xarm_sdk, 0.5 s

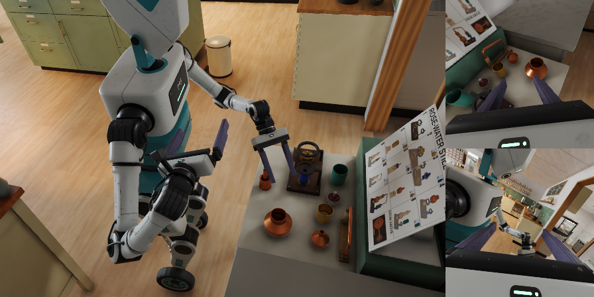R 274 -237 482, 5 100 -7, 95 -3 31, 128. L 505 -97 148, 38 -65 -66, -86 -50 0, 74. Base. Camera 472 -871 1050, -16 70 -70, 99 15 -8
right.set_servo_cartesian([273.6, -237.5, 482.4, 102.7, -71.2, 165.0])
right.set_gripper_position(850)
left.set_servo_cartesian([505.4, -97.0, 147.7, 179.9, -48.4, -59.8])
left.set_gripper_position(492)
base.move(0.0, 0.0, 0.0)

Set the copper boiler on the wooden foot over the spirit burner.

right.set_servo_cartesian([273.5, -237.7, 482.3, 102.5, -71.2, 165.0])
left.set_servo_cartesian([485.5, -190.1, 129.9, 180.1, -48.1, -67.1])
